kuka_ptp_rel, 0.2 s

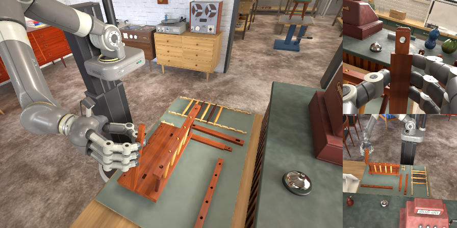R joints 90 52 40 102 56 58 -77, 593 -393 1138, 93 30 -22, 34 -93 17, 26, tips 0 -25 176, 30 24 178, 0 24 178, -30 24 178. Torso joints 865. Base. Camera 856 -586 1500, -45 63 -64, 83 55 -5

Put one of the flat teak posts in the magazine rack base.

PTP_REL {A1 6.24, A2 3.64, A3 2.64, A4 7.98, A5 8.02, A6 -0.17, A7 -10.00}
GRIP(11.5)
